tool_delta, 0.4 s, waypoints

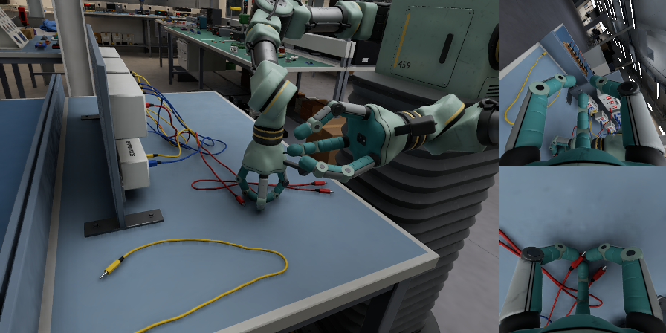R 53 384 580, 0 100 0, -89 0 -46, 13, tips 0 -15 133, 12 7 133, -13 8 133. L 87 169 396, -95 11 -30, -10 -99 -3, 27, tips 0 21 147, 19 -10 147, -18 -11 147. Base. Camera 384, 4 46 89, 100 -8 0

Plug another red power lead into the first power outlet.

R500500501500500500487t500507495i491495493m509494493 L500500500500500500499t500501499i500500500m499500500 B500500500
